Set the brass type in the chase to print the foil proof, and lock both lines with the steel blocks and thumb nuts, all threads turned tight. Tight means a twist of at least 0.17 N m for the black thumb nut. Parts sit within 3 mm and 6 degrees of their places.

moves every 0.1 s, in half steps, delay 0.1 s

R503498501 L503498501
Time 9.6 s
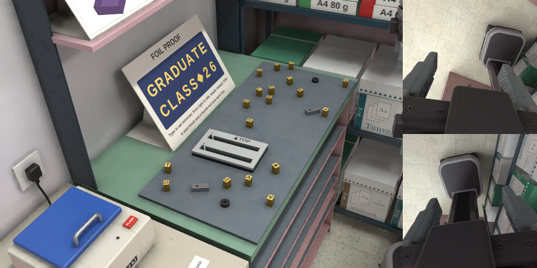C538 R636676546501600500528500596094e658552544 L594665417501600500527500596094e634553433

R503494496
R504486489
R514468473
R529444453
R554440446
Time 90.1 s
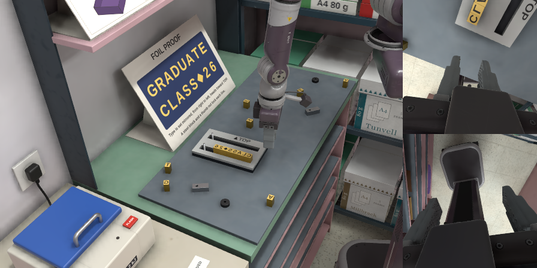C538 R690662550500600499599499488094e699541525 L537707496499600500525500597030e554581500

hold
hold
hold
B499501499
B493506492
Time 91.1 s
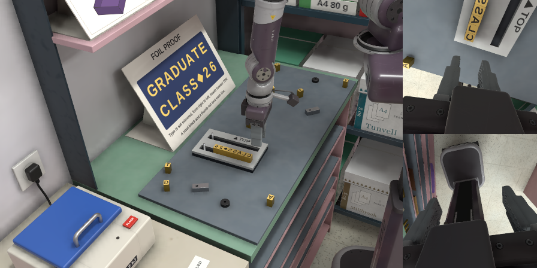C538 R683662534500600499597500476094e690541511 L525706498500600500536500593030e544581500

L502500504 B465532455
B472525464
B483515478
hold
hold
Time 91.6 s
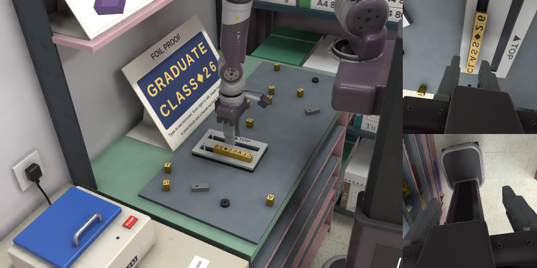C538 R671662518500600499593499464094e675541492 L510707503500600500548500588030e528581503

hold
hold
hold
hold
hold
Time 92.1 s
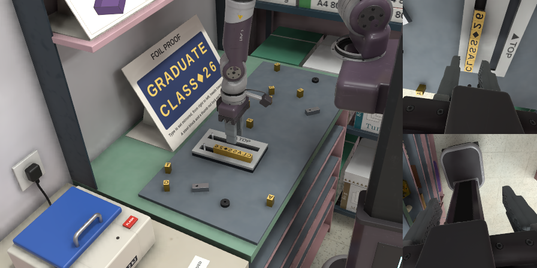C538 R671662518500600499593499464094e675541492 L511707503500600500548500588030e528581503

hold
hold
hold
L491498495500498500500
L474498488500492500500
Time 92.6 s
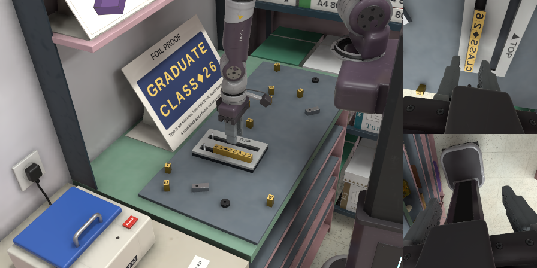C538 R672662519500600499593500464094e675541492 L510706502500600500548500588030e528581503

L445498473500484500500
L416500458500476500500
L399506450500472500500
L394514448499470503500
L391524447499468503500
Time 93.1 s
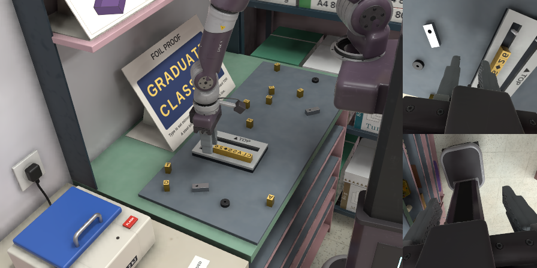C538 R672662518500600499593500464094e675541492 L487708492501600500527500596030e521590496

L394534448499468503500
L397538451499470503500
L406534456499474503500
L435524469499482503500
L463514482499488503500
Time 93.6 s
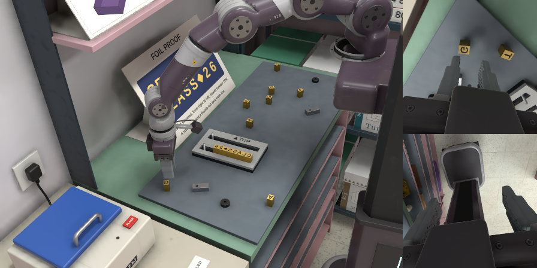C538 R671662518500600499593500464094e675541492 L462718480501600500503500600030e513614490

L486504493
hold
L503498501
hold
L500500500
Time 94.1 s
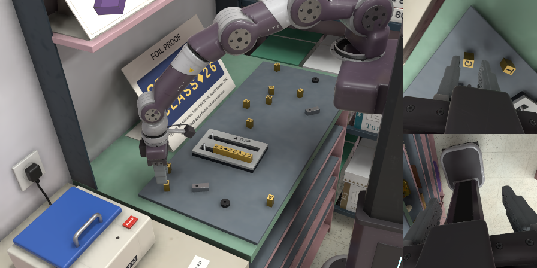C538 R672662518500600499593500464094e675541492 L460718479500600500500500600030e513617489

L500512500500496500500
L500524500500492500500
L500528500
L502528499
L503522501499498503500
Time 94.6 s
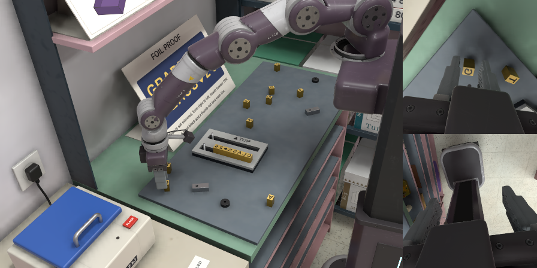C538 R672662518500600499593500464094e675541492 L459725478501600500497500600030e513624489

L503512501
L503504501500500500500
hold
hold
L503498501500500500470
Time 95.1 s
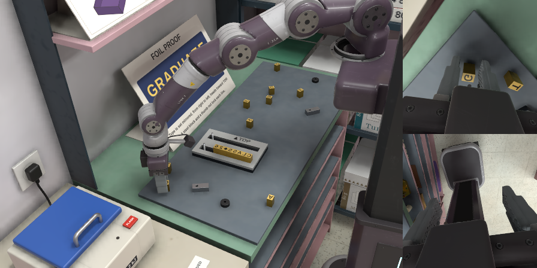C538 R672662518500600499593500464094e675541492 L459727478500600500496500600030e513626489

hold
hold
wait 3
L503482501
L503464501
L505442502
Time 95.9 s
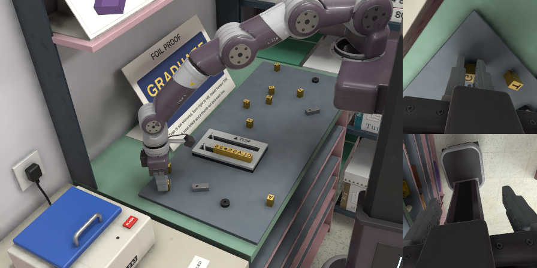C538 R671662518500600499593499464094e675541492 L459726478500600500496500600017e513625489

L514432507500502500500
L538448520500508500500
L568474536500516500500
L593490551499522498500
L608496560501524497500
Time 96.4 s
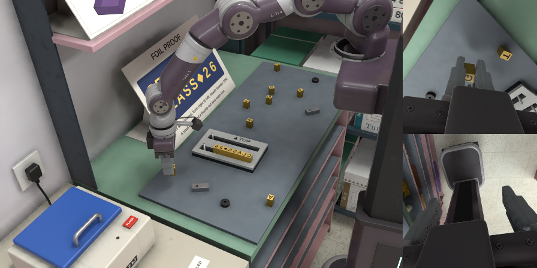C538 R672662518500600499593499464094e675541492 L469714484499600500504500600017e516602492

L616498563501526497500
L618498562501526497500
L618498562501526497500
L616500563499526498500
L615500561500528500500
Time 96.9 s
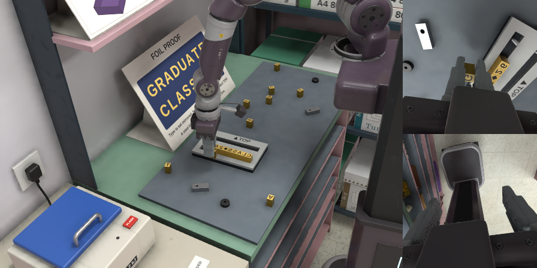C538 R672662518500600499593499464094e675541492 L497713498499600500525500597017e522591500

L612500560502526499500
L596504550501522497500
L576510539501518497500
L543510522
L517506508500504500500
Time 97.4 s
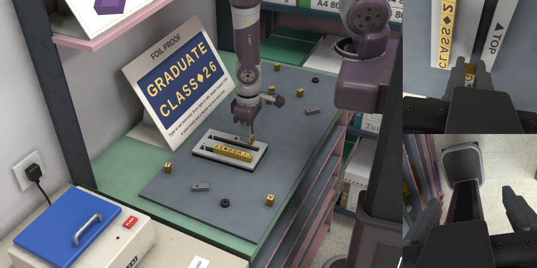C538 R672662519500600499593499464094e675541492 L523715512500600500545500589017e528587511

hold
hold
hold
L503498501
L503500501
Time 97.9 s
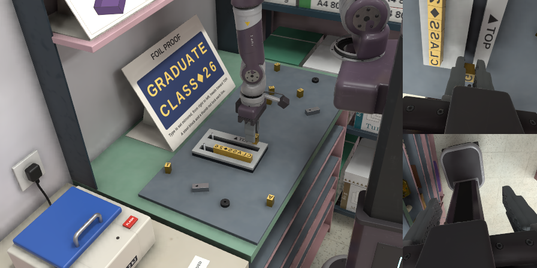C538 R672662518500600499593499464094e675541492 L525716513500600500547500588017e529588513

L504512498
L504522498
L504524498
L504522498
L504516498
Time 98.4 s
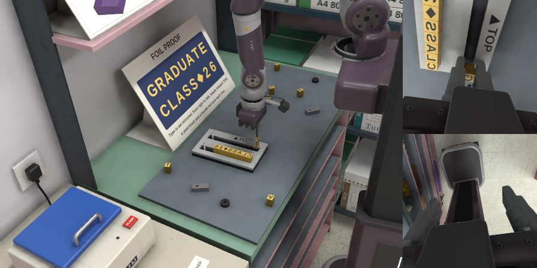C538 R672662519500600499593499464094e675541492 L525720513500600500547500588017e527594513

L504512498
L504510500
L504506500
hold
hold
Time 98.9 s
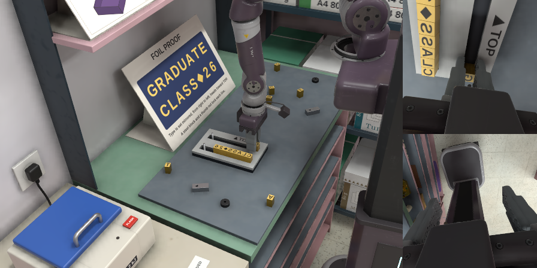C538 R672662518500600499593500464094e675541492 L525724513500600500547500588017e526596513

L503500501500498500513
hold
L502500499500500500500
L502498499
hold
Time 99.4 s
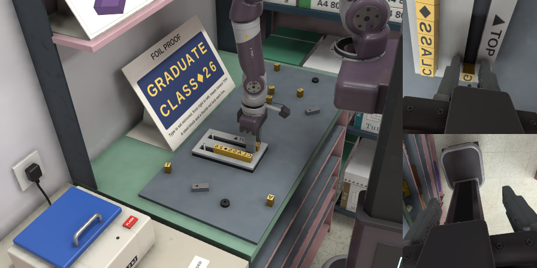C538 R672662519500600499593499464094e675541492 L526724513500600500546500589030e526596513

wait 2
L502484499
L503470501500502500500
L509464509500516500500
L517468523500534500500
L529480542500560500500
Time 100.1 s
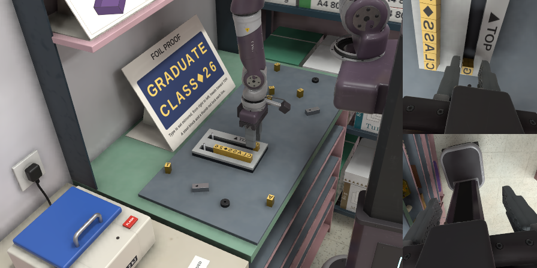C538 R672662518500600499593499464094e675541492 L527718514500600500554500584030e529590515

L541494558500586500500
L547500566500598500500
L548498570500604500500
L550498569500604500500
L550500569502604499500
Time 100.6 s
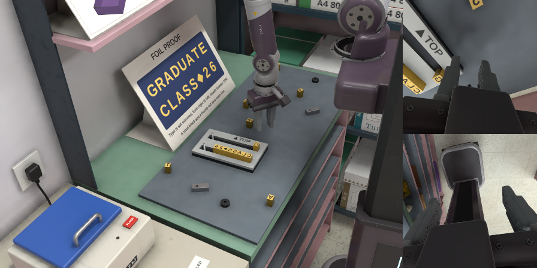C538 R672662519500600499593499464094e675541492 L538716531499600499599501516030e537589534

L550500569502604499500
L550498569502606499500
L548498570502604499500
L548498570502604499500
L549500567502604499500
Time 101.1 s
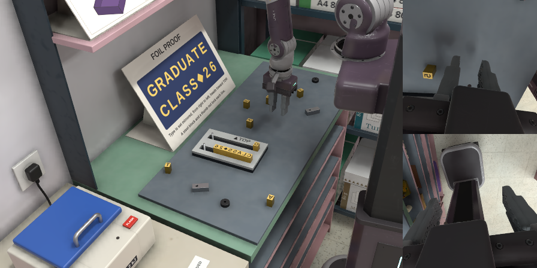C538 R672662519500600499593499464094e675541492 L551716549500600500568500427030e552589552

L548500568502604499500
L547498566500602500500
L548498568500604500500e553502541
Re498498505 L549498567500606500500e548502546
Re498500501 L548500568502604499500e543504553
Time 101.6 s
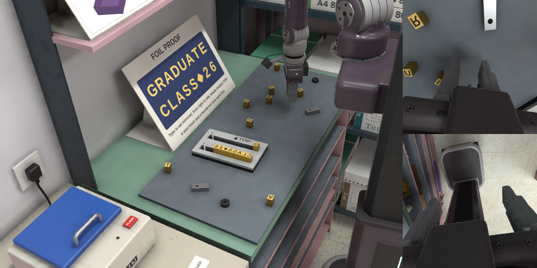C538 R672662519500600499593499464094e675541493 L564716568500600499477499403030e568589562

L546506565502600499500
L544510556502590499500
L531510538502564499500
L517506521502536499500
L508502507502516499500
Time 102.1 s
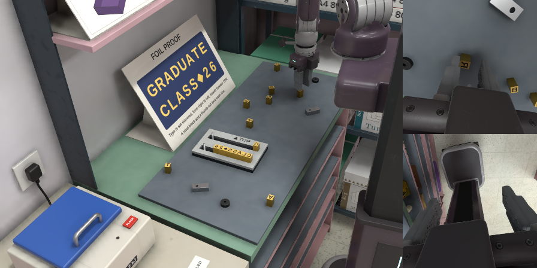C538 R672662519500600499593499464094e675541492 L574718583500600499416500446030e576591575

hold
hold
hold
hold
hold
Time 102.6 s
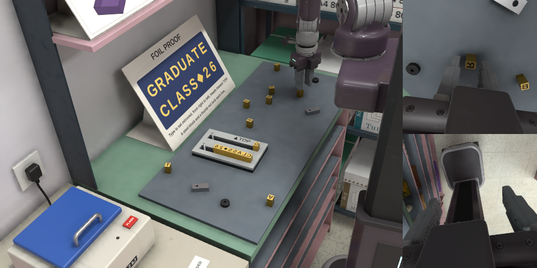C538 R672662519500600499593500464094e675541492 L575718584500600500414500450030e576591575

L498498496
hold
hold
hold
L500510496500496500500
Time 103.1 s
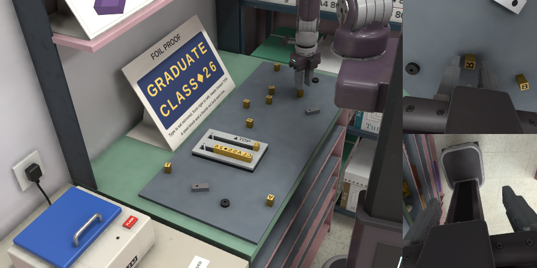C538 R672662519500600499593500464094e675541492 L574718584500600500414500450030e576591575

L499524494500492500500
L500530496
L501528497
L501520497
L501512497
